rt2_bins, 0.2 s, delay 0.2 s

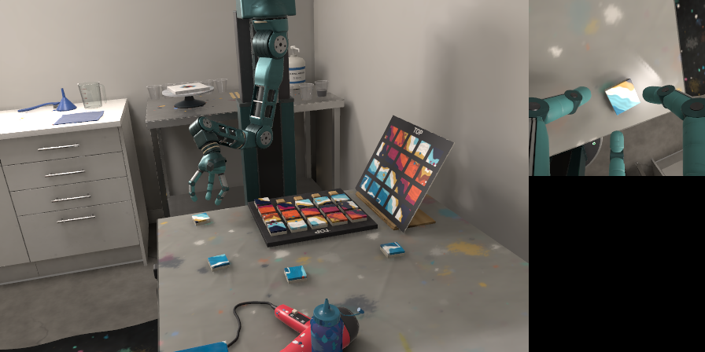R 340 -300 87, 21 -27 -94, -65 -76 8, 70, tips 0 -44 152, 38 22 152, -38 22 152. Base. Camera 1732 -322 705, -92 15 -37, 18 98 -6

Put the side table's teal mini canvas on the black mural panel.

0 129 121 124 146 139 59 134 128 128 128 128 128 128 128 128 128 128 128 128
